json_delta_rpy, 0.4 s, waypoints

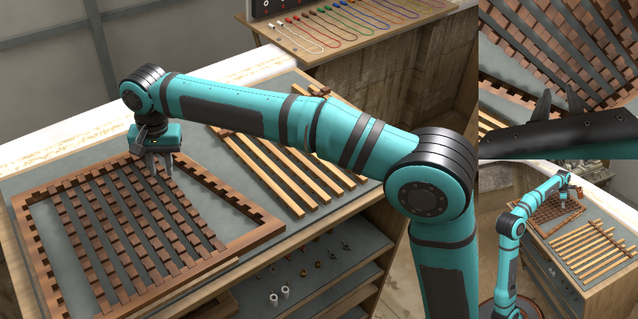R 621 515 85, 0 0 -100, 33 95 0, 28. Camera -142 564 788, 70 -22 -67, -32 -95 -2

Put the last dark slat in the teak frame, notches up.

{"arm": {"position": {"x": 72.0, "y": -151.7, "z": 0.5}, "rotation": {"roll": -0.3, "pitch": -0.1, "yaw": -23.0}}}
